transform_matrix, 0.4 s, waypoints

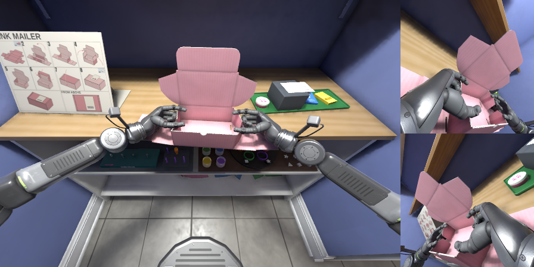R 509 -125 923, 9 99 -8, 100 -9 1, 45, tips 19 6 125, 17 87 126, 6 43 74, -10 40 66, -21 39 59. L 530 65 919, 0 -100 -9, -100 0 -2, 40, tips 24 -9 124, 19 -86 126, 6 -43 72, -10 -40 65, -21 -39 59. Base. Head 0 40. Camera 151 -1 1268, 66 0 -75, 0 -100 0
right matrix: -0.002 0.996 0.093 0.509 0.079 -0.093 0.993 -0.125 0.997 0.009 -0.078 0.923; gripper: 0.045; thumb: 0.019 0.006 0.125; index: 0.017 0.087 0.126; middle: 0.006 0.043 0.074; ring: -0.010 0.040 0.066; little: -0.021 0.039 0.059
left matrix: -0.016 -1.000 -0.002 0.530 -0.092 0.004 -0.996 0.065 0.996 -0.016 -0.092 0.919; gripper: 0.040; thumb: 0.024 -0.009 0.124; index: 0.019 -0.086 0.126; middle: 0.006 -0.043 0.072; ring: -0.010 -0.040 0.065; little: -0.021 -0.039 0.059
base: 0.000 0.000 0.000
head: 0.002 0.698

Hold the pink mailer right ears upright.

right matrix: 0.006 0.996 0.089 0.508 0.085 -0.089 0.992 -0.124 0.996 0.001 -0.085 0.909; gripper: 0.046; thumb: 0.013 0.005 0.125; index: 0.015 0.088 0.125; middle: 0.006 0.044 0.075
left matrix: 0.000 -1.000 -0.004 0.529 -0.088 0.004 -0.996 0.064 0.996 0.001 -0.088 0.909; gripper: 0.043; thumb: 0.015 -0.007 0.124; index: 0.015 -0.087 0.125; middle: 0.006 -0.044 0.073; ring: -0.010 -0.040 0.064
